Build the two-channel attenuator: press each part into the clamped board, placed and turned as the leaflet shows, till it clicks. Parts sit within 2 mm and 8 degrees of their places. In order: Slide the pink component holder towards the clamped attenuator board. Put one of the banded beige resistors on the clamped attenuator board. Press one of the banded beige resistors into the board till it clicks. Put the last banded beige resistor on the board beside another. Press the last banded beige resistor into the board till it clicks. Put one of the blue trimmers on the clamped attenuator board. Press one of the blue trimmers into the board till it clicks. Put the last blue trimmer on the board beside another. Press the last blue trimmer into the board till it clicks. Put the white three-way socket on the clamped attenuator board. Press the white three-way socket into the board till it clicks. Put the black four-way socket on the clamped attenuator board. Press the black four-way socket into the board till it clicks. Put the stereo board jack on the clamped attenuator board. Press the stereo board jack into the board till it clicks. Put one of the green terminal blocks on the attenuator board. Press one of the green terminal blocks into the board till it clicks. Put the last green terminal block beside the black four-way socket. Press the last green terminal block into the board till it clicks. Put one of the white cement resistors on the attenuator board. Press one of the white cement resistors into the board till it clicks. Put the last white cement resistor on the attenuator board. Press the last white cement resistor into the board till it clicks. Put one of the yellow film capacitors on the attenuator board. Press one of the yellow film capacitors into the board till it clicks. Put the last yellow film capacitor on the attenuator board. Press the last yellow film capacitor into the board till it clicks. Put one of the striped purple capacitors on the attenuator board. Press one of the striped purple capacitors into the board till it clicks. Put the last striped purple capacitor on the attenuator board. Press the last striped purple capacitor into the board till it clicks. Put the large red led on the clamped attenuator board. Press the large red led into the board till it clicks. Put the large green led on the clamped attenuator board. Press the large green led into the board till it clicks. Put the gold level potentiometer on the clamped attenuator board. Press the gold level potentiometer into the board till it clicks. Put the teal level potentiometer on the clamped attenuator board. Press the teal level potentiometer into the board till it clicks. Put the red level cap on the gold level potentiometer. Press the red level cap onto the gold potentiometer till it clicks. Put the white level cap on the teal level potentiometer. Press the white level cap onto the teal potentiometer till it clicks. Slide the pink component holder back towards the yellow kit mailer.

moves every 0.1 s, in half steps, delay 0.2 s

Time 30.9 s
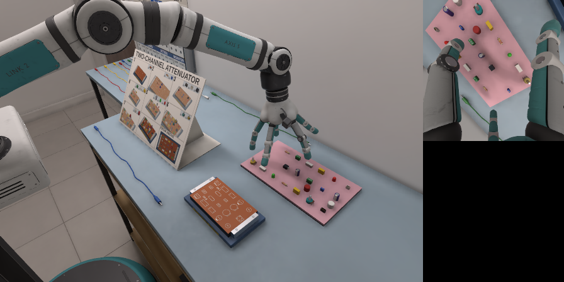C538 R541628404512598482445522580157t500414647i610464632m551570647r449570647l390464632e443529384

R499496478506548501500t500509500m494492499r506491500
R499498478505550503500t500507500m494492500r506491500
R499498478508550502500t500505500m494491500r507491500
R498496480509548501500t500505500m494491500r507491500
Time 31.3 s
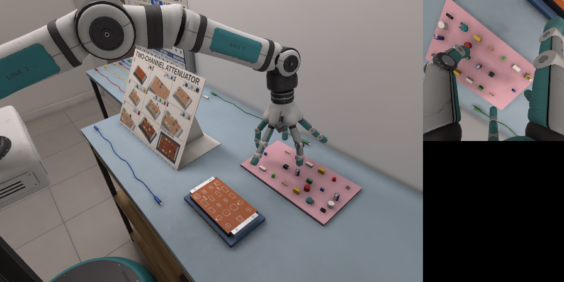C538 R541628399504598483475517595132t500426647i611464631m543560647r457559647l389464631e445532382

R497496482507548500500t500506500m494491500r507491500
R497498482507550500500t500507500m493491500r507491500
R497498482507550500500t500508500m493491500r507490500
R497498482507548500500t500508500m493490500r507490500
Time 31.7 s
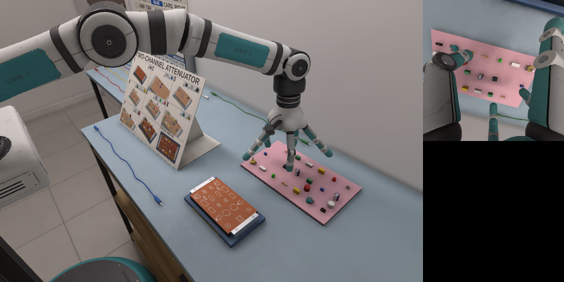C538 R540628396499599489513511599110t500432647i611464631m536549647r465549647l389464631e447534378

R497498482505548499500t500509500m493490500r507490500
R498500480506548497500t500508500m493490498r507491497
R498500480507548495500t500508500m493490494r507491493
R497500477506548497500t500509499m493490490r507491489
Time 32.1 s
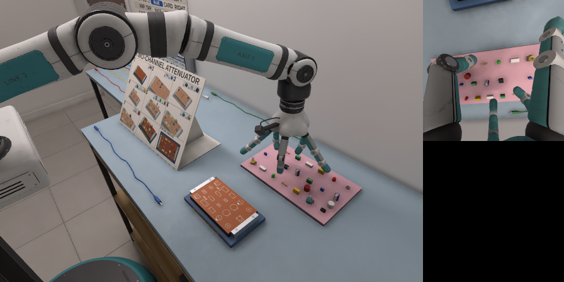C538 R540628392497600495549506587084t500443647i611464631m528538646r473537646l389464631e447532375

R495502476505546496500t500510500m494491489r506491489
R495508472503540495500t500511496m494492491r506492492
R495512472502526497500t500511493m494492495r506492496
R496518479t500511490m494491498r506491499
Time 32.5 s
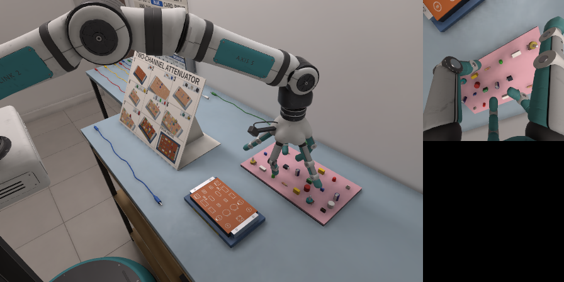C538 R540629387500600499576501565058t500454646i611464631m519526635r481526634l389464631e446528371

R497518489500502500500t500510489m494492499r506491499
Rt500510493m494491500r507491500
R498498499t500510496m497496500r503496500
Rt500508499m497496500r503496500
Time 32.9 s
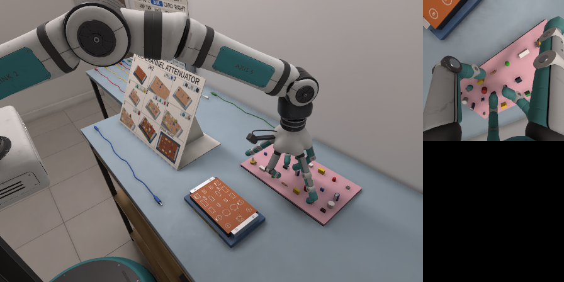C538 R540633384500600499579501562033t500468634i611464631m513517633r488516633l389464631e447529370

Rt500507500m498497500
R498498499t500505500
Rt500506500
Rt500506500
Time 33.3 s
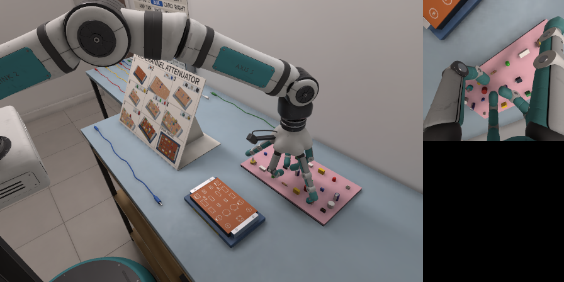C538 R540633384500600499579501562020t500477633i611464631m510513633r491513633l389464631e447529370

Rt500505500
Rt500501499m499499499r501499499
R497498501t500502500i502499498m500500499r500500499l498499498
R496498502r500501500 B500498500
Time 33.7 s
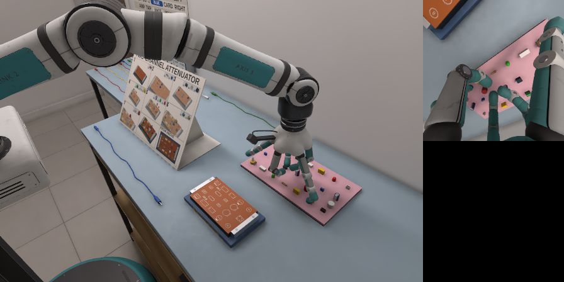C538 R540633384500600499579501562015t500483633i611464631m509512633r491512632l389464631e447529370

R494498503t500502500r500501500
R494498503r500500501 B500497500
R492496507m500500501 B500496500
R493496508 B500495500
R493498508 B500495500
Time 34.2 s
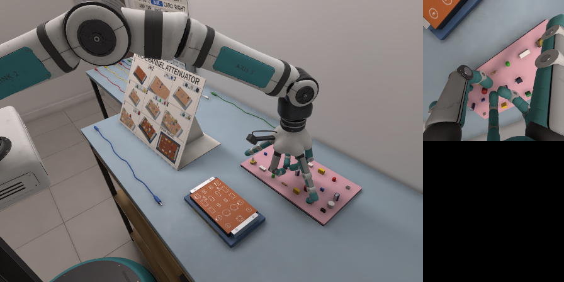C538 R539633384500600499579501562015t500485633i613463629m509512632r491513633l387463629e447528369

R491498508 B500494500
R487498511 B500494500
R489498512 B500493500
R489498512 B500492500
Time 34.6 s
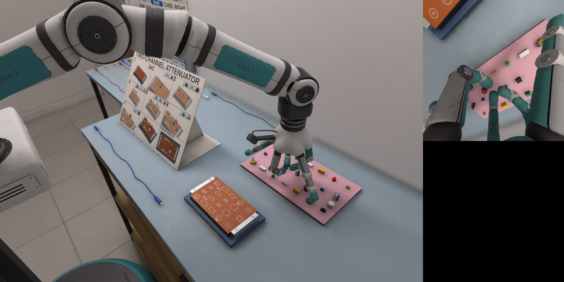C538 R539632384500600499579501562014t500485633i613463629m509512633r491512633l387463629e448526368

R486498513 B500491500
R486498513 B500491500
R486496515 B500491500
R485498517 B500490500
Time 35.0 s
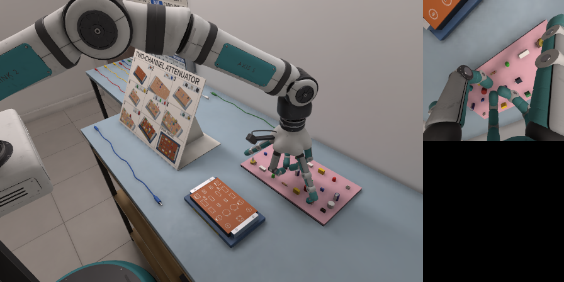C538 R539633384500600499579500562014t500485633i613463629m509512633r491512633l387463629e449524367

R483498518 B500489500
R483498518 B500488500
R483496518 B501488500
R482498519 B501487501
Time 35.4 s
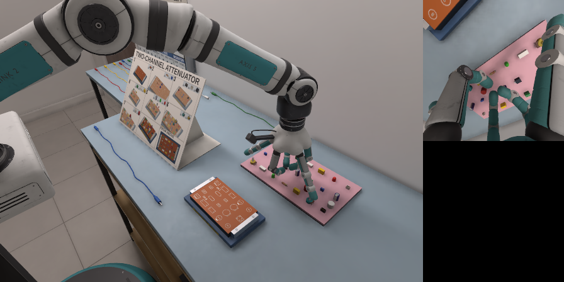C538 R539633384500600499579501562014t500485633i613463629m509512633r491512633l387463629e451522365

R481498521 B500487501
R479498520 B500487500
R479498520 B500486500
R481498521 B500485500
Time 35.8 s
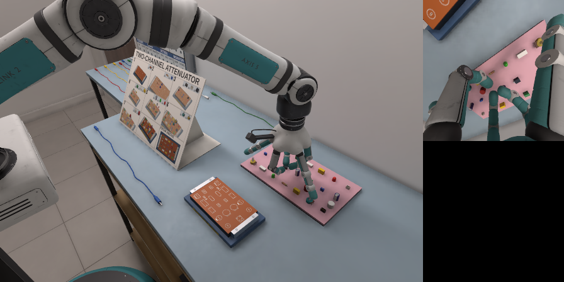C538 R539633385500600499579501562014t500485633i613463629m509512633r491512633l387463629e453519363

R480498523 B500485500
R479498525 B500485500
R479498525 B500485500
R477498524 B500484500
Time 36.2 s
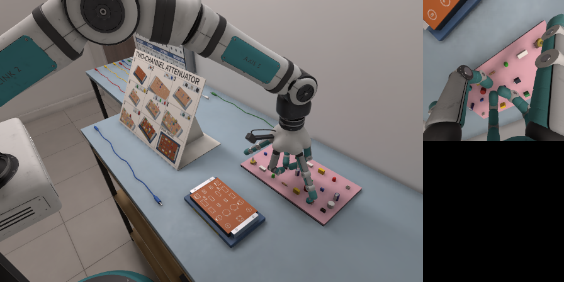C538 R539633385500600499579500562014t500485633i613463629m509512633r491512633l387463629e455517360

R477498524 B500484500
R479496525 B500484500
R476498525 B500483500
R475498527 B500483501
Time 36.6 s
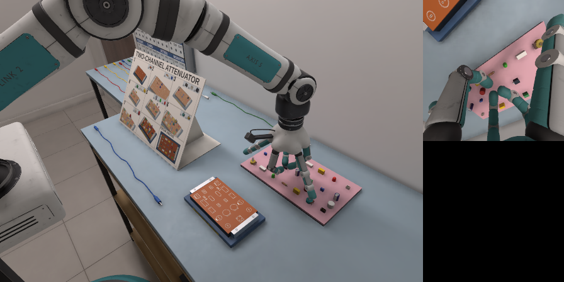C538 R539633385500600499579500562014t500485633i613463629m509512633r491512633l387463629e457514357

R477498524 B500483501
R478496526 B500483500
R475498527 B501483500
R476500525 B501483500
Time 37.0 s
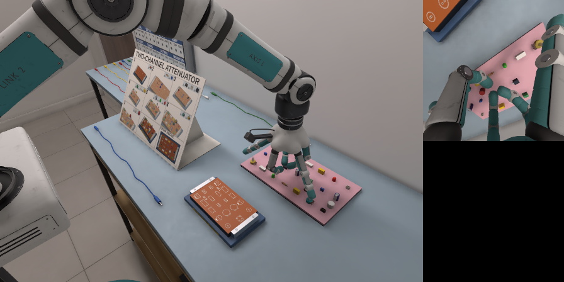C538 R538632385500600499578500562014t500485633i613463629m509512633r491512633l387463629e460512354

R478500526 B500483500
R476498525 B500483500
R476496525 B500483500
R477496528 B500483500
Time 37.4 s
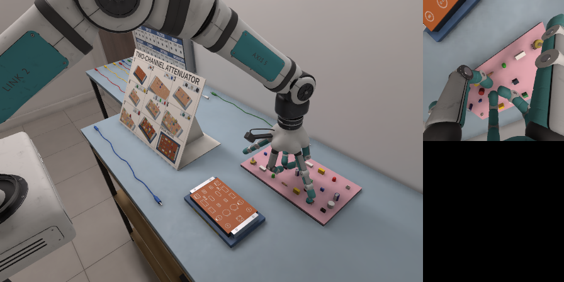C538 R538633386500600499579501562014t500485633i613463629m509512633r491512633l387463629e462511352

R476498525 B500483500
R477498524 B500483500
R476498525 B500483500
R476498525 B500483501
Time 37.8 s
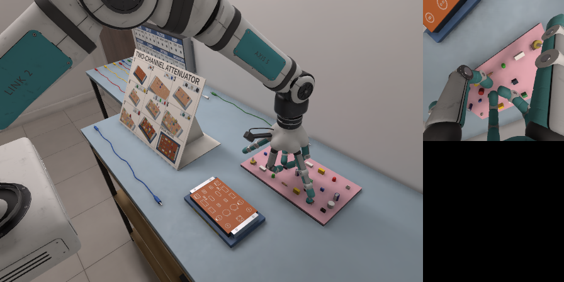C538 R538632386500600499578501562014t500485633i613463629m509512633r491512633l387463629e465509349

R479498525 B500483501
R479498525 B500484500
R480498523 B500484500
R479498525 B500485500
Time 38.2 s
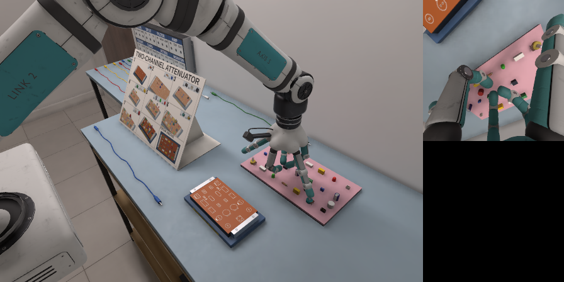C538 R538632386500600499578501562014t500485633i613463629m509512633r491512633l387463629e467508346

R478498522 B501485500
R479498520 B501485500
R481500521 B500485500
R482498519 B500486500
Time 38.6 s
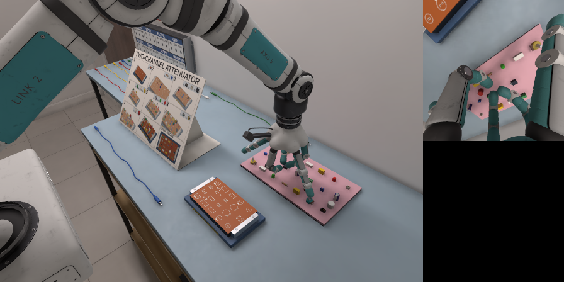C538 R538632387500600499578500562014t500485633i613463629m509512633r491512633l387463629e469508343

R482498519 B500487500
R482498519 B500487500
R483498518 B500487500
R484498516 B500488500
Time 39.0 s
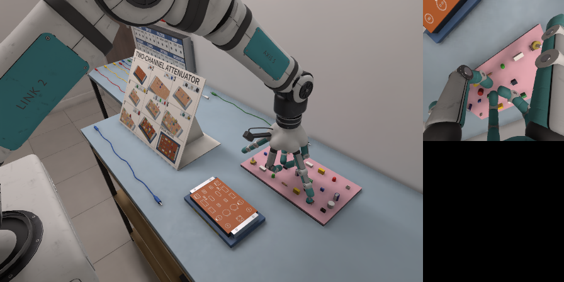C538 R537633387500600499578501562014t500485633i613463629m509512633r491512633l387463629e471507341

R484498516 B500489500
R484498516 B500489501
R486498515 B500489501
R487498513 B500490500
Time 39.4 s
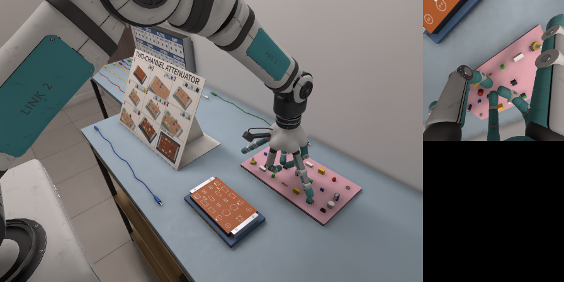C538 R537633387500600499578500562014t500485633i613463629m509512633r491512633l387463629e473507339

R487498513 B500491500
R487498511 B500492500
R489498510 B500492500
R490498508 B500493500
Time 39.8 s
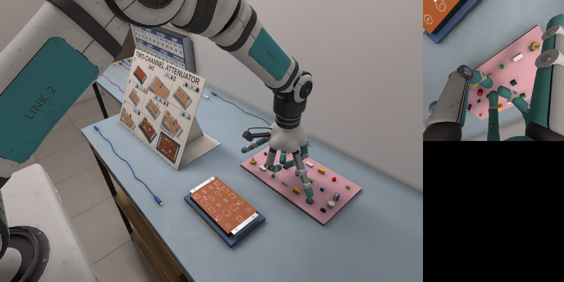C538 R537633387500600499578501562014t500485633i613463629m509512633r491512633l387463629e474507337

R490498508 B500494500
R490498508 B500494500
R491498507 B500494500
R495498504 B500495500
